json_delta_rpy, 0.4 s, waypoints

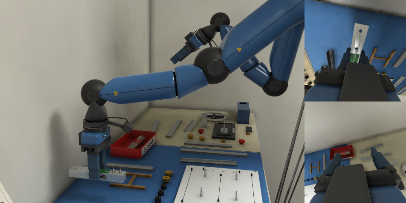R 521 -250 349, 75 -6 -66, -8 -100 0, 94. L 651 346 86, 0 0 -100, -4 -100 0, 29. Base. Camera 292 1253 497, 21 -95 -21, -98 -22 0

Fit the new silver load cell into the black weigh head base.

{"right": {"position": {"x": -0.2, "y": -0.2, "z": 21.1}}, "left": {"position": {"x": 0.0, "y": -0.1, "z": 22.1}, "rotation": {"roll": 0.0, "pitch": -0.1, "yaw": 0.0}, "grip": 0.00}, "base": {"forward": 0.1, "left": 0.1, "turn_left": 0.0}}
